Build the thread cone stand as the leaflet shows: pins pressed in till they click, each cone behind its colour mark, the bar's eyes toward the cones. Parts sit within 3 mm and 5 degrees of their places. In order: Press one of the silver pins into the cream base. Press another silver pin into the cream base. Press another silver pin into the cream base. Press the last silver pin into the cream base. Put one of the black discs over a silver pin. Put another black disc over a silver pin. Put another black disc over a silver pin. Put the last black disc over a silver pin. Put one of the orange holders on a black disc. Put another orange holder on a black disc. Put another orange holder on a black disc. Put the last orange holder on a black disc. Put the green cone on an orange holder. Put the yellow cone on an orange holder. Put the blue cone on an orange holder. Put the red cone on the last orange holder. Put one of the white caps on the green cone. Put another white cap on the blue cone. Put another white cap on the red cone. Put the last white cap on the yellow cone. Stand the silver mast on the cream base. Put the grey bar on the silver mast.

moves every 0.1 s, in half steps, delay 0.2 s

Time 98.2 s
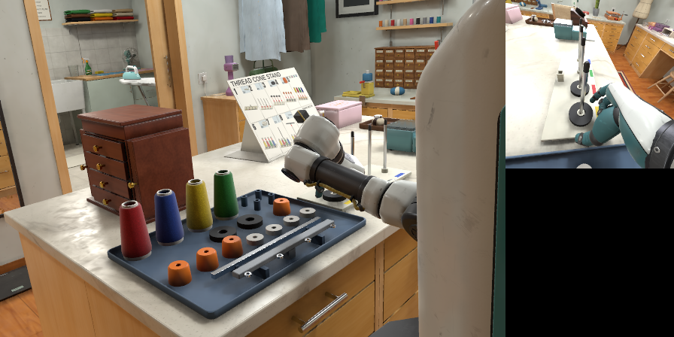C517 R538597502483588543593500538050t515502624i514589625m506544568r490540559l478540554e565575404

R413498439499476502500r500500502
R412500441500474500500r500500502
R411500443500474500500m500500501r500500502l500500501
R411500446499474502500r500500502
R411500446499474502500
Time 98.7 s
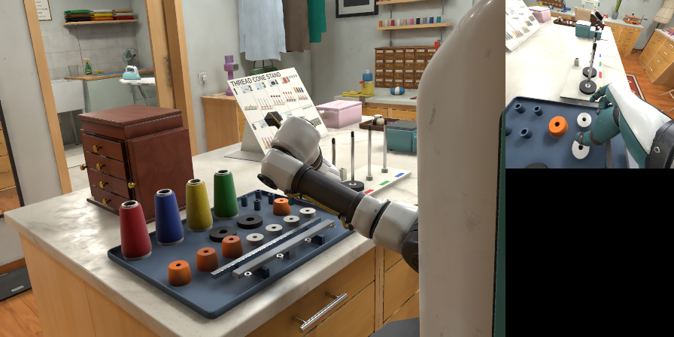C517 R518594486475588539583499555047t515504624i515589625m506543574r490540564l479539559e560583396

R411502443500472500500
R411502443500474500500
R410502445499474502500
R411500446499474502500
R410500445501474503500
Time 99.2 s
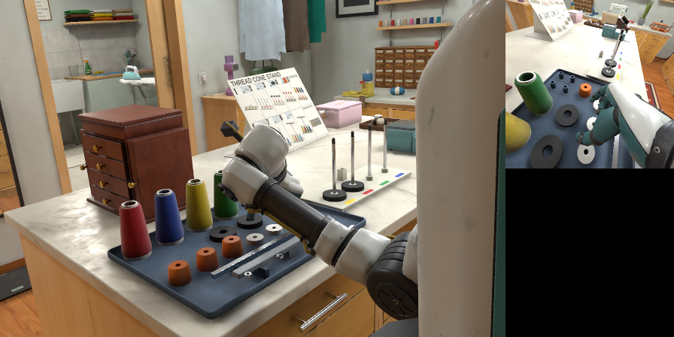C517 R496594472467589533570499572048t515504625i515589625m506543574r490540566l478539560e545589385

R411502443499474502500
R410502445500474500500
R411500446500474500500
R417500449499474502500
R434500459501480503500
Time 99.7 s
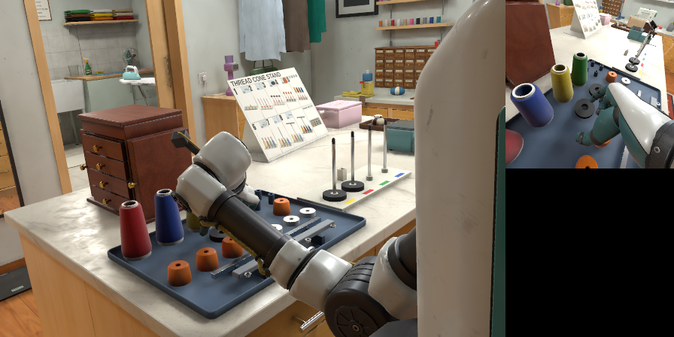C517 R469594456460588523550500587048t515504625i515589625m506543574r490540566l478539560e528589372

R454502471501486503500
R479502485
R496500495
R504502500500500500500
hold
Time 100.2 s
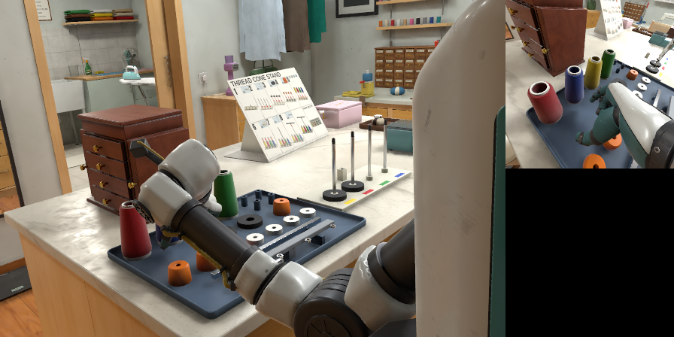C517 R453593446456588517536500593048t515504625i515589625m506543574r490540566l478539560e520587365

hold
B500498500
B499491500
B497480500
B495470500
B493461499
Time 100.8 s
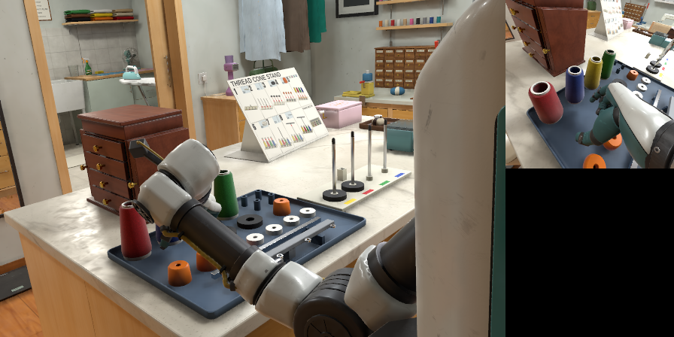C517 R454593447456588517536499593048t515504625i515589625m506543574r490540566l478539560e520588366

B491452499
B491448500
B492449500
B493452500
B493455500
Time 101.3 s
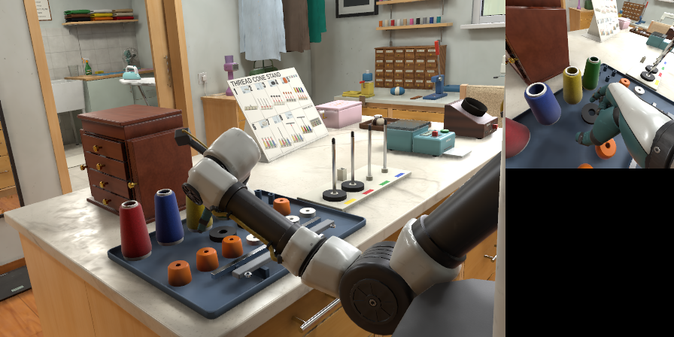C517 R469593461456588517536500593048t515504625i515589625m506543574r490540566l478539560e534587380

B494460500
B495467500
B496475500
B497485500
hold
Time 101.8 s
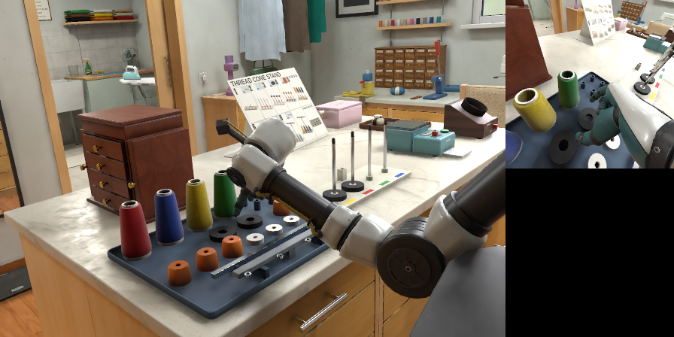C517 R487593480456588517536500593048t515504625i515589625m506543574r490540566l478539560e550587396

hold
hold
hold
hold
hold
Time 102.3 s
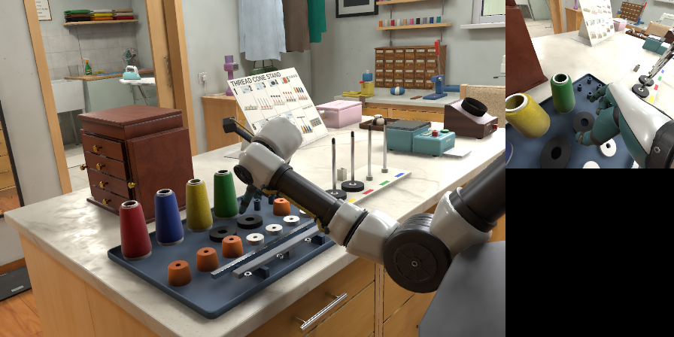C517 R488593482456588517536500593048t515504625i515589625m506543574r490540566l478539560e552587399

hold
hold
hold
hold
R495500492
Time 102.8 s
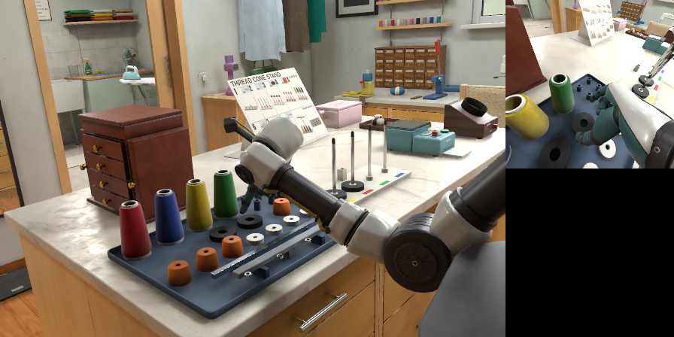C517 R489593482456588517536500593048t515504625i515589625m506543574r490540566l478539560e553587399

R491500488500498500500
hold
hold
hold
hold
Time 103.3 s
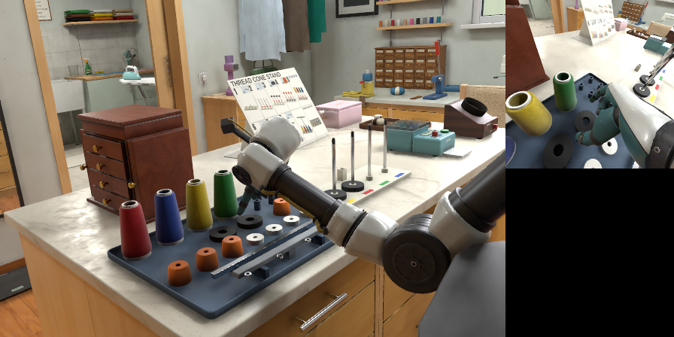C517 R487593481456588517535500594048t515504625i515589625m506543574r490540566l478539560e552586398

hold
hold
R499500497
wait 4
R499498495
R497498494
hold
hold
R501502498
R501516498
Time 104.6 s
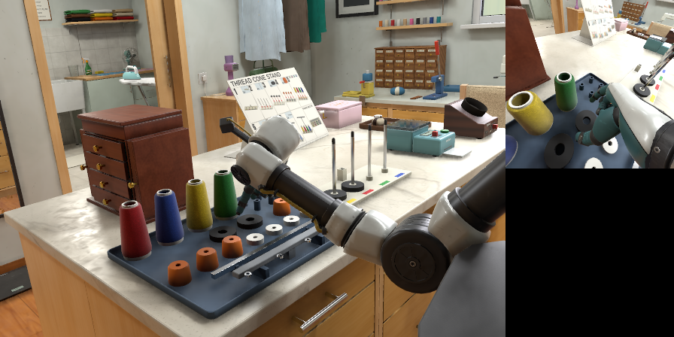C517 R487593481456588517535500594048t515504625i515589625m506543574r490540566l478539560e551586398

R503532499501500498500
R504542498
R502540497
R501532498
R501520498
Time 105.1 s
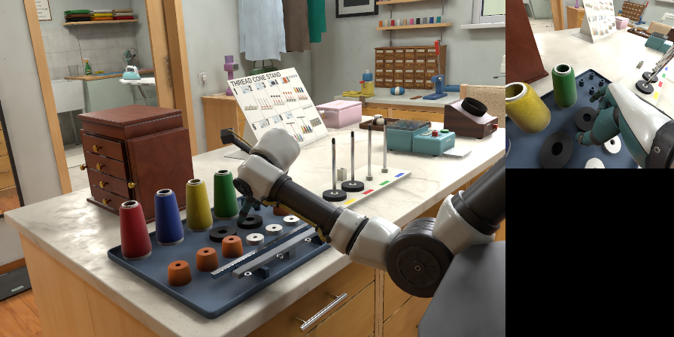C517 R487599481457589517535499594048t515504625i515589625m506543574r490540566l478539560e553588397

R501510498
hold
R499500497
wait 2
Rt500504500i500494500
R501502498
Rt500504500
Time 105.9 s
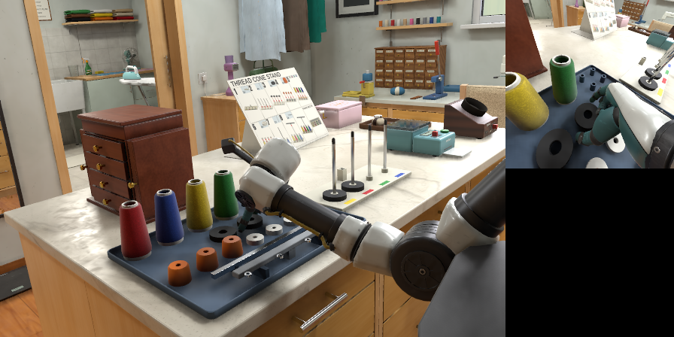C517 R487603481457589517535499594048t515504625i515589625m506543574r490540566l478539560e554589396

Rt500504500i500495500
Rt500504500i500495500
Ri500495500
Rt500504500i500495500
Rt500503500i500496500
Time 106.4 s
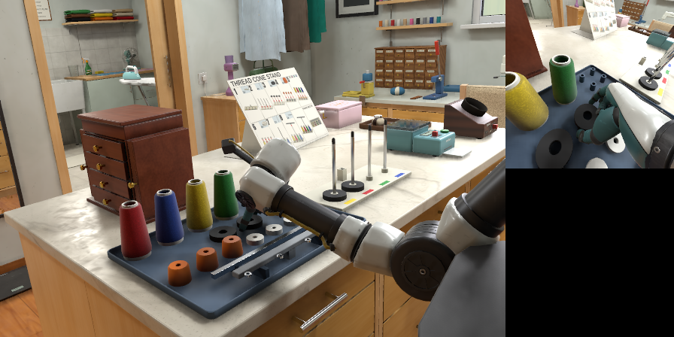C517 R487603481457588517535499594038t515510625i515581625m506543574r490540566l478539560e554589397

Rt500509499i501492499m500500497r500501498l500500498
Rt500514499i501487498r500500497l501500497
Rt500514499i501486498m500500497
R500498496t500516498i501485498m500500497r500500497l501501497
R500482496m500500497r500500497
R499462497t501516498m500500497l501501498
R499430497m500500497r500500497l500500498
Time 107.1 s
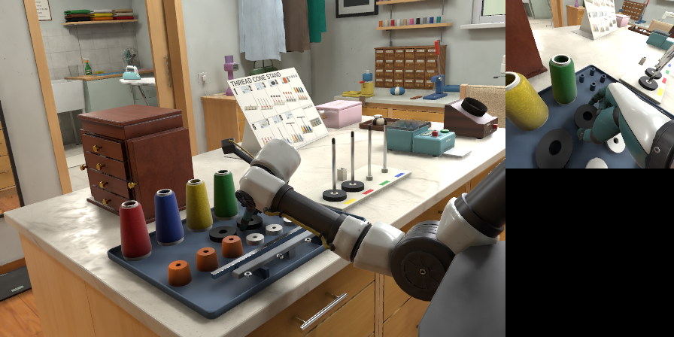C517 R487603481457589517535499594035t515511624i515578625m506543571r490540563l479539556e554589396

R501406498
R501386498m500500497r500501497l500500498
R503386499
R510396503498502499500m500500497l500501498
R519412511
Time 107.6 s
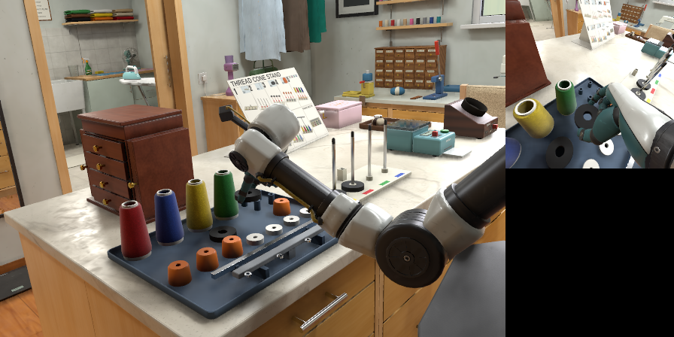C517 R487587481456588517535499594035t515512624i515579625m506543567r490540559l479540554e549584400

R525438517500504500500m500501498r499501499
R530458520
R547472530500506500500
R568476547500508500500m500501500r500502499l500501499
R586482560500510500500
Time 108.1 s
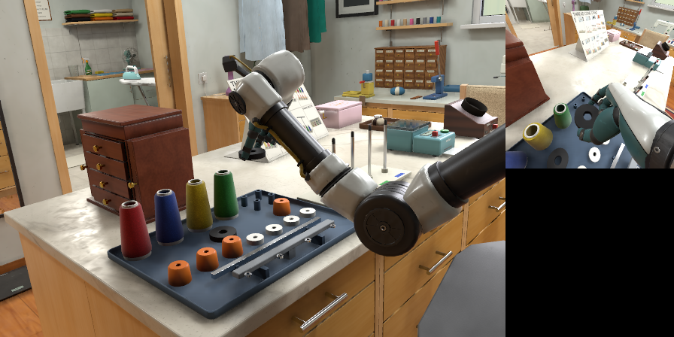C517 R491565484457589517537500593035t515512624i515579625m506544563r490541557l478541551e544576408

R593492564501510498500
R594498565501510498500
R594500565500510500500
R596498566500510500500
R595498567500512500500
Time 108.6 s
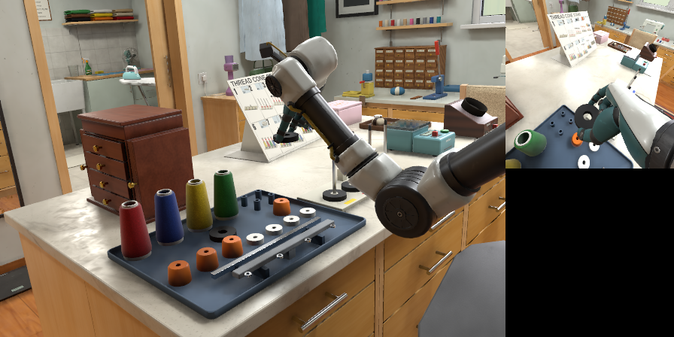C517 R513561500459589521545500590035t515512624i515579625m506545563r490543556l478542551e559576424

R597498568500512500500
R598498567501510498500
R596496566503510499500
R594498565502512501500
R595498567500512500500
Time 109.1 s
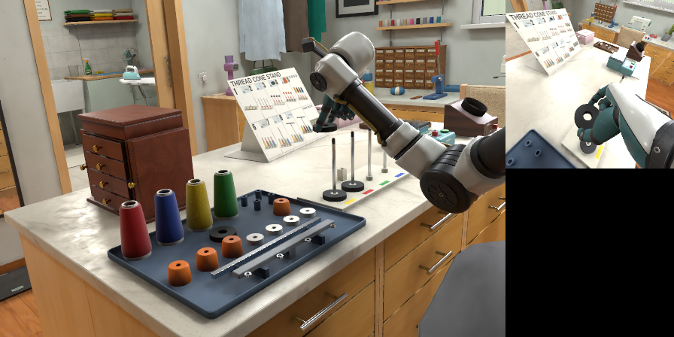C517 R538560518461589524553500585035t515512624i515579625m506545563r490543556l478542551e584573440

R597498568500510500500
R596498566500510500500
R594498565500512500500
R592498565501512498500
R584502559503510499500
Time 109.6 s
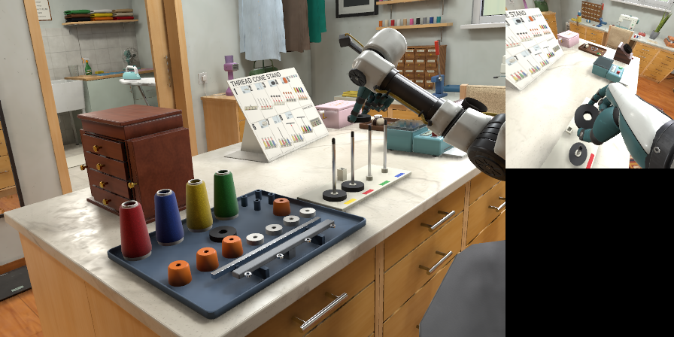C517 R563560536463589528560500580035t515512624i515579625m506545563r490543556l478542551e608562448

R562508544
R540518526500504500500
R517540510
R503564502
R498588499
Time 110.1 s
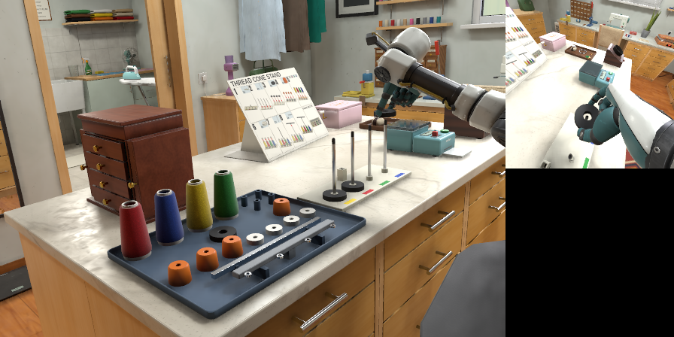C517 R582561550465589531566500575035t515512624i515579625m506545563r490543556l478542551e617554450

R499602497
R499608497
R499602497
R498586496
R498566496
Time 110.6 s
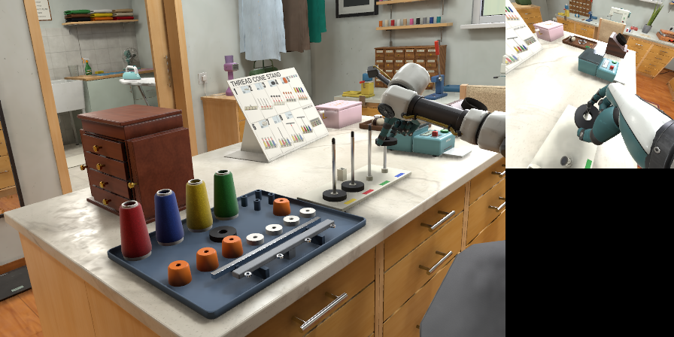C517 R582583550466589530566500575035t515512624i515579625m506545563r490543556l478542551e619561446

R499534497
hold
hold
hold
R498500499
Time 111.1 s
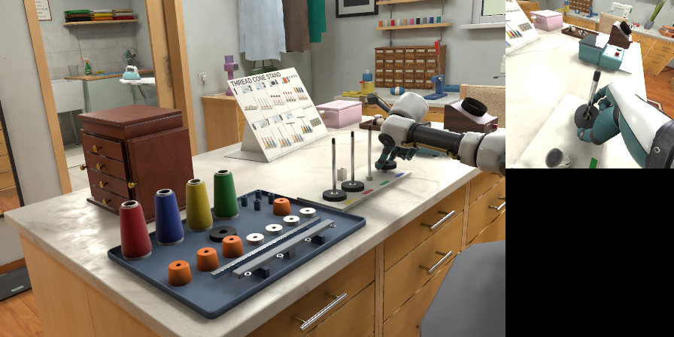C517 R582597550466589531566500575035t515512624i515579625m506545563r490543556l478542551e617567443

hold
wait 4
R498500499
hold
hold
hold
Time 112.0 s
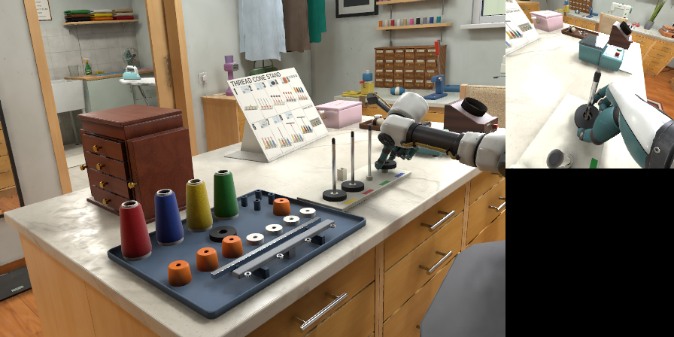C517 R582597550466589531566500575035t515512624i515579625m506545563r490543556l478542551e617567443

R497502501
R496504502
R496508502
R500508500
R501510498
R501512498
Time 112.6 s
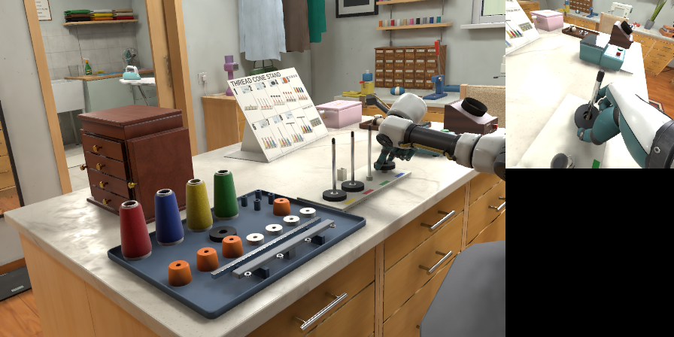C517 R582598551465589531566500575035t515512624i515579625m506545563r490543556l478542551e615567443

R499516497
R499516497
R499512497
hold
hold
